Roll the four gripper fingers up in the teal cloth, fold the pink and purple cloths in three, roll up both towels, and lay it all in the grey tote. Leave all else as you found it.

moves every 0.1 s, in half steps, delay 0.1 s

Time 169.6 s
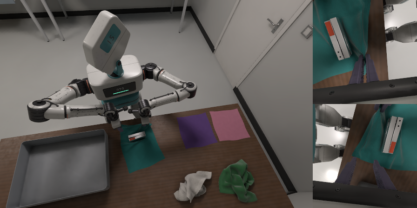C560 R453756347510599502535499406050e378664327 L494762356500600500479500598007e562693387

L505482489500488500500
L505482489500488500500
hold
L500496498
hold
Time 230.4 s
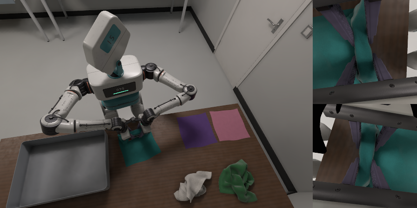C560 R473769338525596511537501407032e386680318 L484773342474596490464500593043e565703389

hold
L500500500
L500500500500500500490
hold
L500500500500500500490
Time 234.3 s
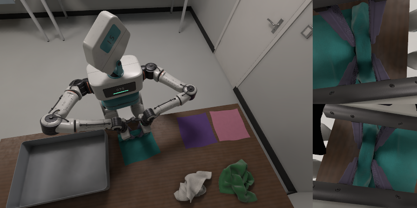C560 R473769338525596510536501407040e386680318 L484773342474596489463501593036e565703389

hold
hold
hold
hold
hold
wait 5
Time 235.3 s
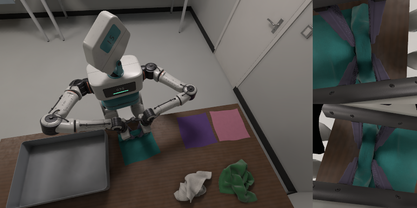C560 R473769338525596510536501407040e386680318 L484773342474596489463501593036e565703389

hold
hold
hold
L500500500500500500500
hold
hold
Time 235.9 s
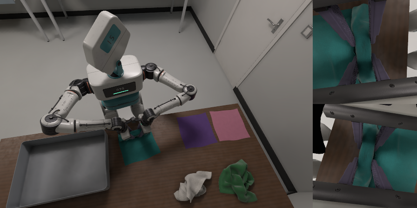C560 R473769338525596510536501407040e386680318 L484773342474596490464500593036e565703389

hold
hold
hold
hold
hold
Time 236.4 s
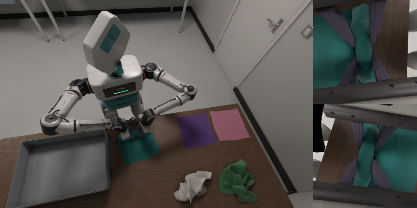C560 R473769338525596510536501407040e386680318 L484773342474596490464500593036e565703389

hold
hold
hold
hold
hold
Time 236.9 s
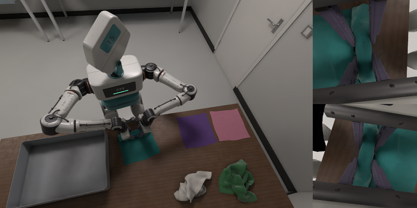C560 R473769338525596510536501407040e386680318 L484773342474596490464500593036e565703389

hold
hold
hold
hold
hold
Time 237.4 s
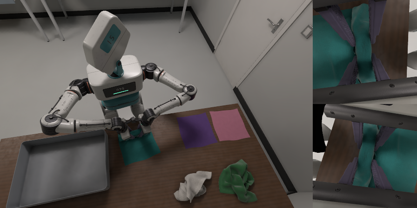C560 R473769338525596510536501407040e386680318 L484773342474596490464500593036e565703389

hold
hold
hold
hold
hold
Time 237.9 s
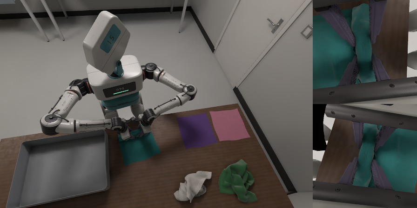C560 R473769338525596510536501407040e386680318 L484773342474596490464500593036e565703389

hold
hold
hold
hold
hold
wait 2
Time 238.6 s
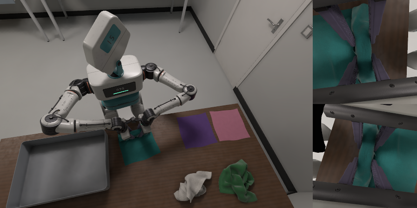C560 R473769338525596510536501407040e386680318 L484773342474596490464500593036e565703389

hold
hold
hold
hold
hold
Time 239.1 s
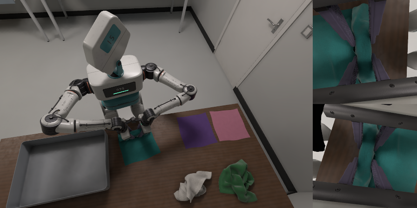C560 R473769338525596510536501407040e386680318 L484773342474596490464500593036e565703389

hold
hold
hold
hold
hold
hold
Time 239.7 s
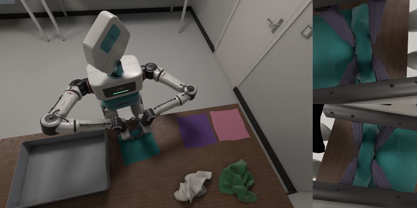C560 R473769338525596510536501407040e386680318 L484773342474596490464500593036e565703389

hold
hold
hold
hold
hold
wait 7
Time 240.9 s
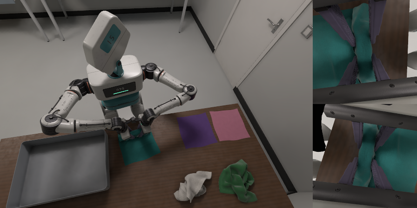C560 R473769338525596510536501407040e386680318 L484773342474596490464500593036e565703389

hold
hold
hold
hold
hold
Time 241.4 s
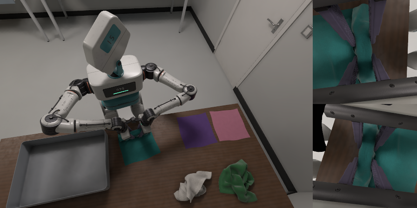C560 R473769338525596510536501407040e386680318 L484773342474596490464500593036e565703389

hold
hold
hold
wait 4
R500496498495500497505e499484506 L500496500508500502500
R501492496489500495511 L500494500515500506500
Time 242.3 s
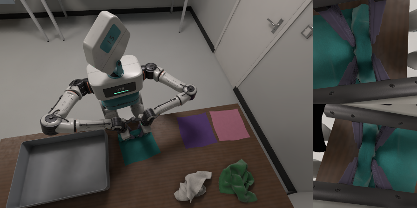C560 R473769338526596509536499407040e386679318 L484773342474596492463498593036e565703389

R503490497485500494500 L500492500520500509500
R503488497483500494515 L500492500520500509500e492502490
R500486498483500494500 L500492500522500510500e487500484
R500486498483500494505 L500490500524500510500
R502488499481500493500 L500490500524500510500
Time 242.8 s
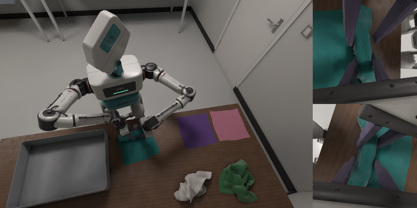C560 R474765337532595494536482408064e386672321 L485771342465593513465475590036e562705385

R502488500481500493500 L500490500526500511500
R500488500482500491500 L500490500526500511500
R500490498480500491500 L500490500526500511500
R500494498479500493500 L500490500528500511500
R500496498481500495500 L502492500528500511500
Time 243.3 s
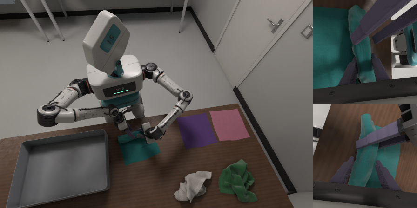C560 R474762337539589476533463414064e388667324 L485769342457583535469450581036e557709380

R500496498481500493500 L502492500526500511500
R502496499481500493500 L500494500524500510500
R500498498483500494500 L500496498525498508500
R500498500485498494500 L500496498523500508500
R500498500487500495500e521498505 L500496500520500509500
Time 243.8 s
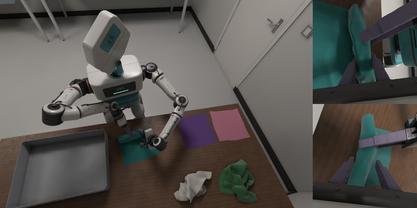C560 R474762337544581462531447421064e393667324 L485768342450568553474430566036e550714374

R500500498487500495500 L500496502516500508500e481508485
R502500500 L500498500511500505500
hold
hold
hold
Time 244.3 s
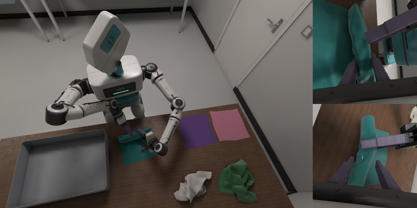C560 R474761337546578458530442425064e396666325 L485767342448562559477424560036e547716372

hold
hold
hold
hold
hold
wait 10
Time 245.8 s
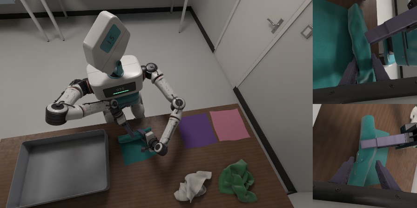C560 R474762336546578458530442424064e396666325 L485767342448562559477424560036e547716372

hold
hold
hold
hold
hold
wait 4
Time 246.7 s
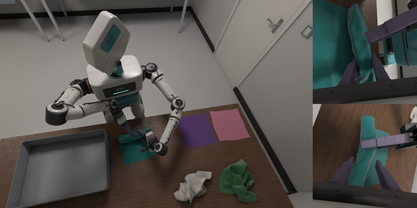C560 R474762336546578458530442424064e396666325 L485767342448562559477424560037e547715372

hold
hold
hold
hold
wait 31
R501504494494500499500
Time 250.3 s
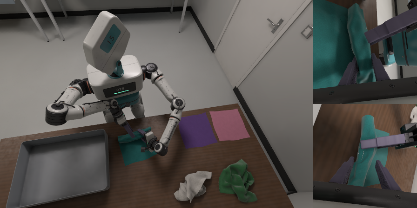C560 R474762336546578458530442424064e396666325 L485767342448562559477424560037e547716372

R502508490491500496497
R504510491491500496500
R504510491492500498500
R505510489496500499500
R503512488
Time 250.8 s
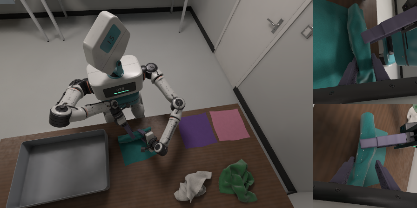C560 R475764334548574453528436429061e400670323 L485767342448562559477424560037e547716372

R503512488
R504512491
R503506495
R500502498
hold
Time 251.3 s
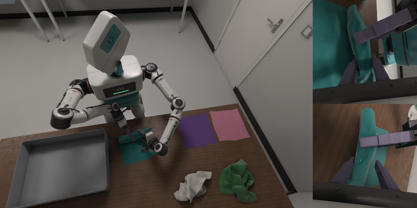C560 R476766332548574453528436429061e400672322 L485767342448562559477423560036e547716372

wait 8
R500500500500500500487
R500502502500500500479
hold
R500500502500500500482
R500500500
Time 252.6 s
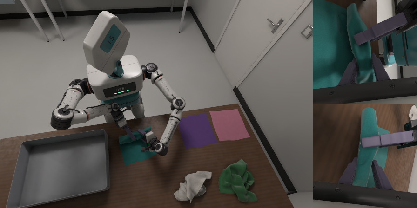C560 R476767332548574453529436428035e400672322 L485767341447562558476424560037e548715372

R500500500498500500490 L499502504
R500500500
R502500500500502498490
R501502502
R500502502
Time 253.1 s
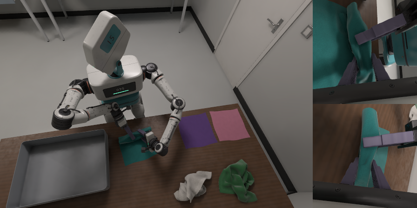C560 R476768333548574453528436429035e401673322 L485767342448562559476423559037e547716372

R500502502
hold
R502500500500500500500
hold
R502500500
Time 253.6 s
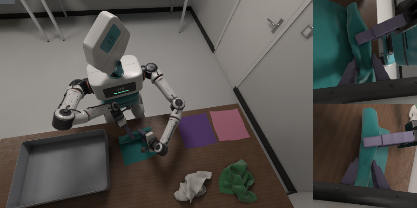C560 R475768333548574452528436429034e402673322 L485767342448562559476423559037e547716372

hold
hold
hold
hold
hold
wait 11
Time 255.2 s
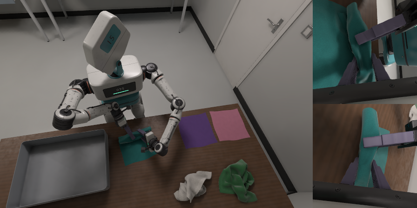C560 R476768333548574452528436429034e402673322 L485767342448562559476423559037e547716372

hold
hold
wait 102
L498498501500500502504
L497498503498500501510
L497498503498500501503
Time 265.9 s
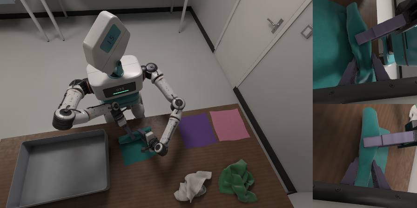C560 R475768333548574452528436429034e402673322 L485767342448562559476423560037e548716372

L497496503500500502510
L498496501
L502498499500500500505
L501494494
L503488488500502500517
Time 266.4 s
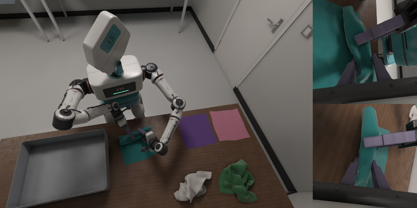C560 R476768333548574453528436428034e402673322 L485766342448562558476423560041e548715372

L507484481
L510482478500500502500
R500500500 L508488484
hold
hold
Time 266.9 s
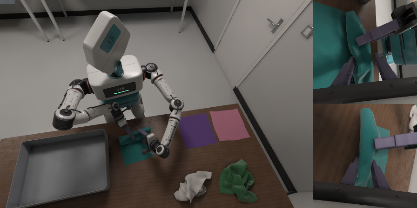C560 R476768333548574452528436429034e402673322 L487763338447562559477423560058e544714370

hold
hold
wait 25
R500500500510500502500 L500498498489500495503
R500502498521500507500e466478504 L501496494480500491504
R500500498524500510500 L502494492476500490500
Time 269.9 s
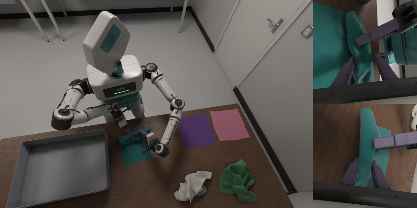C560 R476768333545579458530442424034e398671322 L487763337450568554474429565059e547712371

R498504500526500511500 L503494495472500489505
R500506500531500510500 L503494495470500488500
R500504498532500510500 L501496494470500488500
R501504494531502510500e485498502 L501500496468500488500e529470526
R500506498530502512500 L500500498468502488500
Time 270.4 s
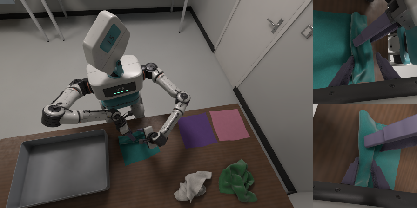C560 R476770332536592484535471411034e391668323 L487762336459585532468454583064e555704378

R500504500527500509500 L502500500472500489500
R500504500521500507500 L500502500478500490500
R498504500520500509500 L500502500483500494500
R498506501520500509490 L500502500485500494500
R498508501522500510490 L500500500483500494500
